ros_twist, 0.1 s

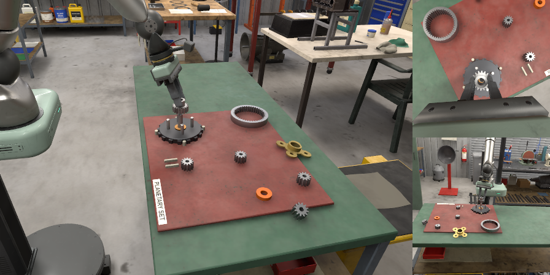R 531 -98 122, 32 -14 -93, -39 -92 1, 27. Camera 401 -926 525, 21 82 -54, 97 -23 4

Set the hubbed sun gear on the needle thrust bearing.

twist: {linear: {x: 0.001, y: 0.001, z: -0.011}, angular: {x: 0.00, y: 0.00, z: 0.00}}
gripper: {position: 0.000}
